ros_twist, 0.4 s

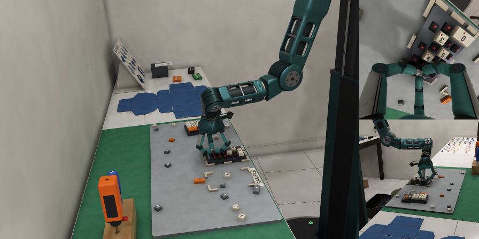R 443 -60 33, 0 0 -100, 16 99 0, 17, tips 0 -16 136, 15 8 137, -15 9 137. Base. Camera 787 1029 663, -19 -90 -39, -96 25 -9

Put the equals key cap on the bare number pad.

twist: {linear: {x: 0.000, y: 0.000, z: -0.001}, angular: {x: 0.00, y: 0.00, z: 0.00}}
gripper: {position: 0.023}
thumb: {thumb_x: 0.000, thumb_y: -0.011, thumb_z: 0.001}
index: {index_x: 0.010, index_y: 0.005, index_z: 0.003}
middle: {middle_x: -0.008, middle_y: 0.005, middle_z: 0.003}
cmd_vel: {linear: {x: 0.000, y: 0.000}, angular: {z: 0.000}}
